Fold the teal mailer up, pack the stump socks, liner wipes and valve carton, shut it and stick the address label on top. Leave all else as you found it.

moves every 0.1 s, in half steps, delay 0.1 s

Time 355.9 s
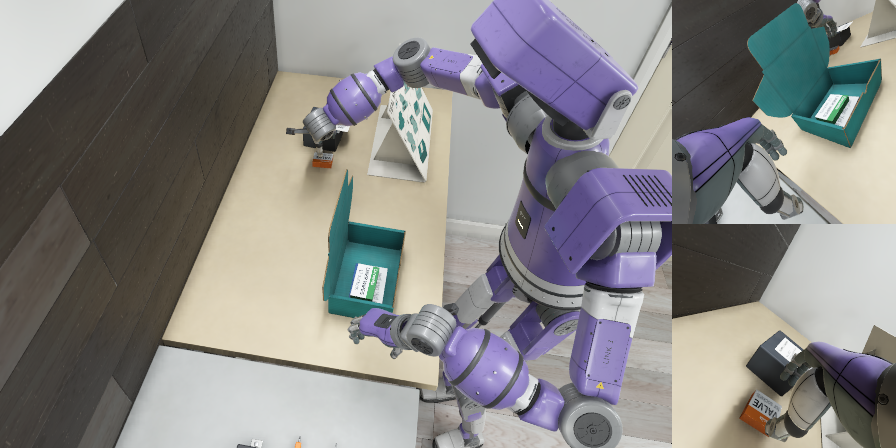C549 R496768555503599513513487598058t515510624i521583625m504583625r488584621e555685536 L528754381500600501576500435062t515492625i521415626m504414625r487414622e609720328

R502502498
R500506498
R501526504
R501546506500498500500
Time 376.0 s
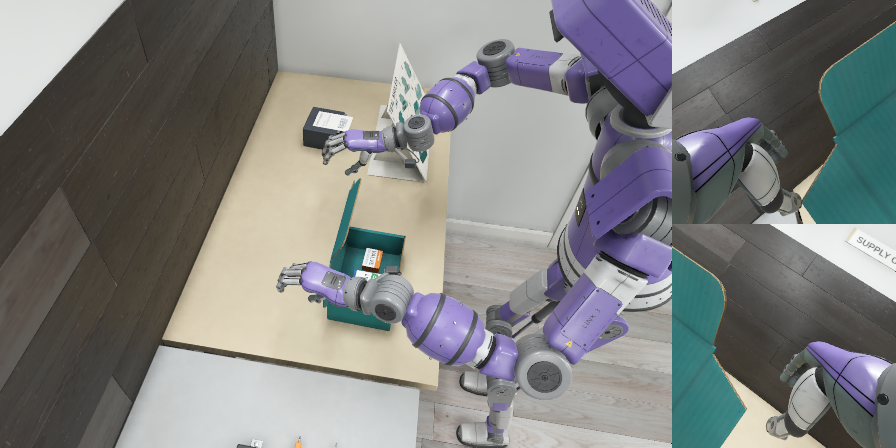C549 R507730497446584500416446503062t515509624i521586626m504585625r487586622e608685545 L486730400449583522577555468062t515492624i521415626m504415625r487414622e594718350

R490434465492496467500 L499434504494504467500t500504500
R494444458492494465500m500501500 L509440527493504465500
R500450455492494465500 L517446538493506465500
R503450451492494465500 L524450544495506462500
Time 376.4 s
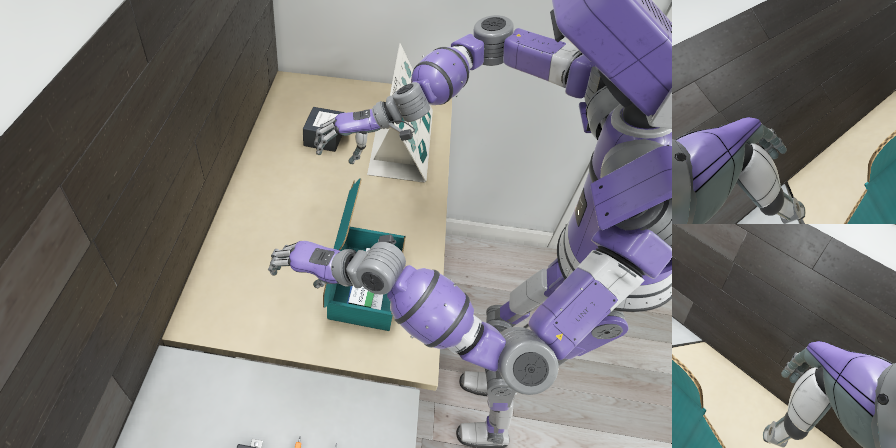C549 R506717488469595493405469503071t515504624i521590626m504590625r487590622e600670542 L488717404473594519587532463071t515496624i521410626m504410625r487409622e581707351

R504454444490494465500 L527452546495504464500
R505462428491496471500 L534460563495504470500
R506472411494498479500e454470447 L541472578494504479500
R503494404497498486500e453482442 L543492588497502486500
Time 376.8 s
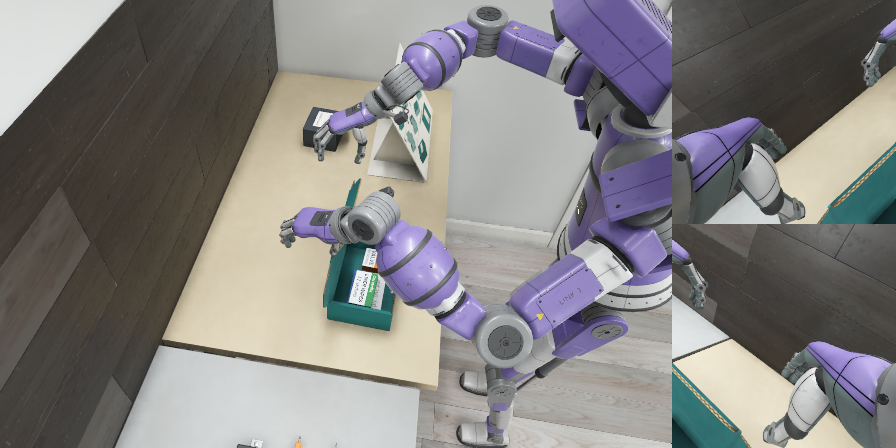C549 R508709472490599487401490500071t515504624i521590626m504590625r487590622e591661533 L496709418496599516591511460071t515496624i521410626m504410625r487409622e571700360

R501510406499498492500e457498441 L540510584499500492500
R500514443 L524514553499500496500
hold
hold
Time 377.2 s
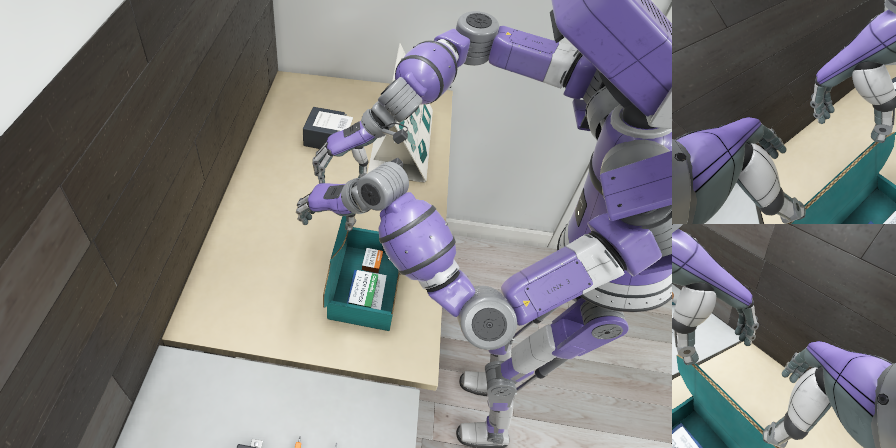C549 R508710459493599486400493500071t515504624i521590626m504590625r487590622e585661525 L502710430499599515591507460071t515496624i521410626m504410625r487409622e570702366

hold
hold
hold
hold
